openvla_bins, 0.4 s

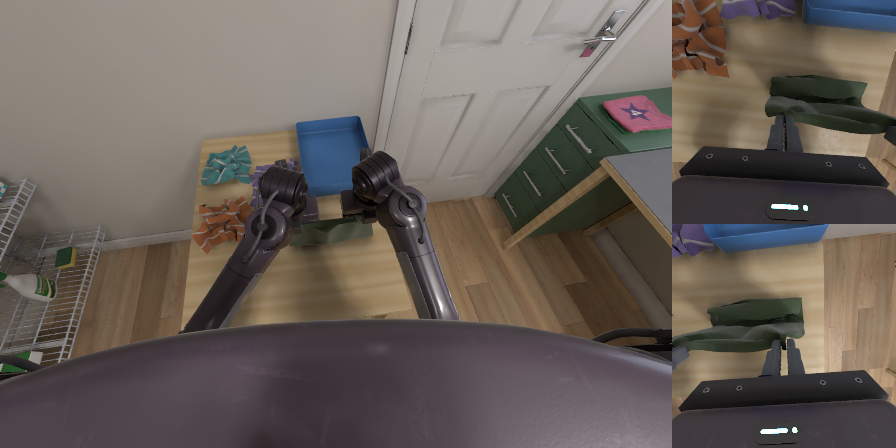R 64 -16 670, -2 34 94, 99 -13 7, 8. L -96 8 664, -3 34 94, 99 -13 8, 2. Base. Camera 1509, 0 -49 -87

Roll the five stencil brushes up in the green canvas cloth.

122 97 150 128 128 128 19 123 99 149 129 128 128 11 128 128 128
